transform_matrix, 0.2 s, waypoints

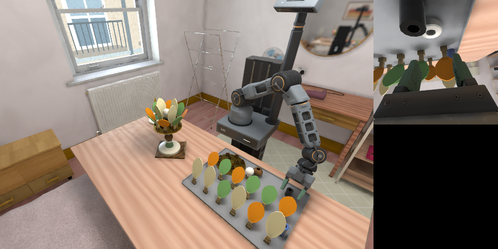R 386 438 886, 63 -6 -77, 9 100 0, 60. Base. Camera 1068 467 1573, -61 -58 -54, -69 73 -1
matrix: -0.770 0.092 0.631 0.386 0.069 0.996 -0.062 0.438 -0.634 -0.005 -0.774 0.886; gripper: 0.060
base: 0.000 0.000 0.000

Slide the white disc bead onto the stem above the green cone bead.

matrix: -0.770 0.092 0.631 0.386 0.068 0.996 -0.062 0.438 -0.634 -0.005 -0.773 0.883
